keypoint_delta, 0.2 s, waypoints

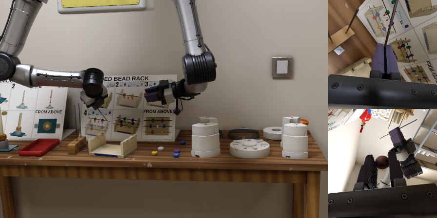R -74 312 1725, -97 18 15, -5 50 -87, 23. L -292 337 1705, -14 66 74, 80 -37 48, 2. Base. Camera 1379, -1 21 98, 100 4 0

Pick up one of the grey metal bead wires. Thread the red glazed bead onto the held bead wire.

R491516506501467499495461509 L529468546488547446502542441 B500500500
